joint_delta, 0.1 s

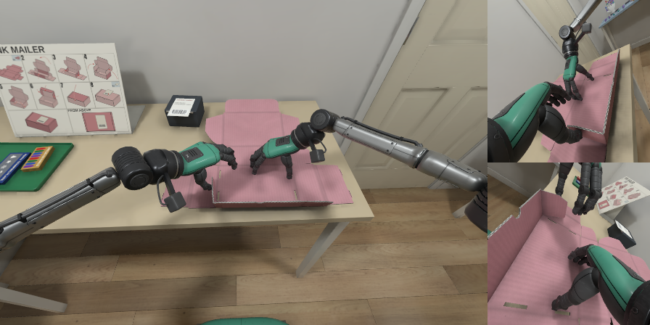R joints 69 40 -76 77 102 -55 -52, 539 -103 796, -4 3 -100, 22 98 2, 92, tips 16 -8 124, 21 98 126, 4 99 124, -12 99 122, -28 100 105. L joints 41 52 -53 118 54 -35 3, 476 44 867, 23 -29 -93, -57 73 -37, 67, tips 15 -5 124, 21 -86 126, 4 -87 125, -12 -87 122, -28 -89 109. Torso joints 240. Base. Head -2 41. Camera 137 -2 1290, 67 -2 -74, -3 -100 0

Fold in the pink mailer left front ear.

R494492496483503496489496t499504501i500500500m500499501r500500500l500499500 L535454466475555492429497t500496500i500500500m500500500r500500500 B500500500 E499500
